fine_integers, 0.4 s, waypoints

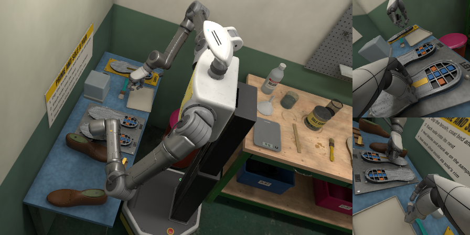R 392 -316 100, 0 1 -100, 79 62 1, 5, tips 17 36 122, 19 66 124, 7 47 80, -11 43 71. L 448 -9 17, -12 1 -99, -13 99 2, 0, tips 18 -40 123, 19 -64 123, 7 -47 73, -11 -44 65. Base. Camera 231 931 1439, -6 -64 -76, -95 -18 24
39171,-31552,10032,-13725,-28184,-152,452,1722,3553,12196,1883,6558,12386,693,4693,8011,-1107,4341,7108,44839,-910,1739,2029,-30175,-213,0,1791,-4016,12269,1894,-6355,12332,703,-4702,7279,-1069,-4435,6475,0,0,0

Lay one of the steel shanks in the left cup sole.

37391,-21876,8620,-16523,-26618,-433,675,1725,3373,12196,1786,6758,12329,686,4717,7975,-1109,4340,7119,44984,-1000,1754,2035,-30177,-208,0,1785,-3899,12299,1885,-6444,12332,704,-4703,7357,-1070,-4392,6502,4,4,3
